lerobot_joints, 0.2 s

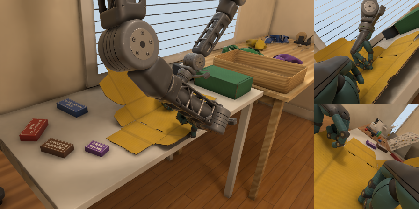R joints 8 50 -91 94 26 3 -15, 113 -117 757, 3 18 -98, 13 97 18, 0, tips 12 45 121, 22 46 124, 4 51 124, -12 51 122. L joints -18 15 -96 63 -95 -70 122, -20 -34 761, 38 -20 -90, -81 41 -43, 29, tips 16 -16 108, 16 -76 107, 6 -43 74, -10 -40 66. Torso joints 637. Base. Camera -450 680 1271, 56 -69 -46, -77 -64 4
{"right_j1.pos": 8.4, "right_j2.pos": 50.2, "right_j3.pos": -91.0, "right_j4.pos": 94.4, "right_j5.pos": 26.5, "right_j6.pos": 2.8, "right_j7.pos": -15.5, "right_grip.pos": 0, "right_thumb_x.pos": 11.7, "right_thumb_y.pos": 45.0, "right_thumb_z.pos": 121.0, "right_index_x.pos": 22.4, "right_index_y.pos": 45.8, "right_index_z.pos": 124.1, "right_middle_x.pos": 3.8, "right_middle_y.pos": 50.8, "right_middle_z.pos": 124.2, "right_ring_x.pos": -12.2, "right_ring_y.pos": 51.0, "right_ring_z.pos": 121.7, "left_j1.pos": -18.1, "left_j2.pos": 14.7, "left_j3.pos": -96.0, "left_j4.pos": 63.1, "left_j5.pos": -94.9, "left_j6.pos": -70.1, "left_j7.pos": 122.3, "left_grip.pos": 30, "left_thumb_x.pos": 16.2, "left_thumb_y.pos": -15.6, "left_thumb_z.pos": 107.6, "left_index_x.pos": 16.2, "left_index_y.pos": -76.1, "left_index_z.pos": 107.2, "left_middle_x.pos": 6.3, "left_middle_y.pos": -43.3, "left_middle_z.pos": 74.4, "left_ring_x.pos": -9.8, "left_ring_y.pos": -40.3, "left_ring_z.pos": 66.5, "t1.pos": 636.8, "forward.pos": 0.0, "left.pos": 0.0, "turn_left.pos": 0.0}

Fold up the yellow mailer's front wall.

{"right_j1.pos": 8.6, "right_j2.pos": 49.4, "right_j3.pos": -91.3, "right_j4.pos": 92.9, "right_j5.pos": 26.6, "right_j6.pos": 3.2, "right_j7.pos": -15.3, "right_grip.pos": 0, "right_thumb_x.pos": 17.8, "right_thumb_y.pos": 73.2, "right_thumb_z.pos": 105.4, "right_index_x.pos": 19.9, "right_index_y.pos": 31.0, "right_index_z.pos": 115.6, "right_middle_x.pos": 4.9, "right_middle_y.pos": 40.2, "right_middle_z.pos": 119.8, "right_ring_x.pos": -12.2, "right_ring_y.pos": 51.4, "right_ring_z.pos": 121.8, "left_j1.pos": -18.2, "left_j2.pos": 15.3, "left_j3.pos": -95.9, "left_j4.pos": 64.4, "left_j5.pos": -94.6, "left_j6.pos": -69.9, "left_j7.pos": 121.5, "left_grip.pos": 28, "left_thumb_x.pos": 16.2, "left_thumb_y.pos": -18.1, "left_thumb_z.pos": 105.6, "left_index_x.pos": 15.9, "left_index_y.pos": -76.2, "left_index_z.pos": 107.2, "left_middle_x.pos": 6.3, "left_middle_y.pos": -43.7, "left_middle_z.pos": 74.5, "left_ring_x.pos": -9.8, "left_ring_y.pos": -40.3, "left_ring_z.pos": 66.6, "t1.pos": 636.0, "forward.pos": -0.1, "left.pos": -0.1, "turn_left.pos": 0.0}
